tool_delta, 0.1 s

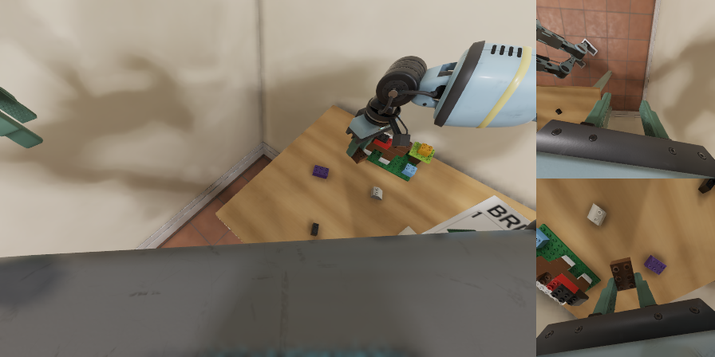R 255 435 346, -1 100 0, -89 -1 -46, 31. L -348 196 200, 0 100 1, -61 -1 79, 51. Base. Head -3 60. Camera 550, 0 87 50, 100 0 0

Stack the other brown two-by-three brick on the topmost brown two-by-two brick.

R514450485501501483469 L500500500 B500500500
